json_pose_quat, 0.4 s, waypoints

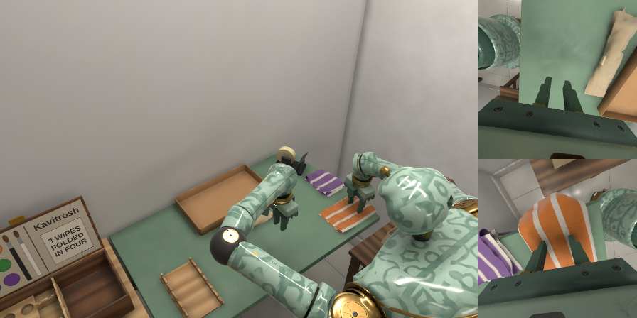R 486 -257 14, 1 1 -100, -99 13 0, 43. L 515 92 123, 0 -1 -100, 100 1 0, 24. Base. Camera -110 647 1087, 65 -42 -64, -57 -82 -4
{"right": {"position": [0.486, -0.257, 0.014], "rotation": [0.005, -0.660, 0.752, 0.002], "gripper": 0.043}, "left": {"position": [0.515, 0.092, 0.123], "rotation": [0.004, 0.703, 0.711, -0.004], "gripper": 0.024}, "base": [0.000, 0.000, 0.000]}

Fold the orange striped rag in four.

{"right": {"position": [0.486, -0.226, 0.013], "rotation": [0.006, -0.660, 0.751, 0.003]}, "left": {"position": [0.516, 0.092, 0.123]}}
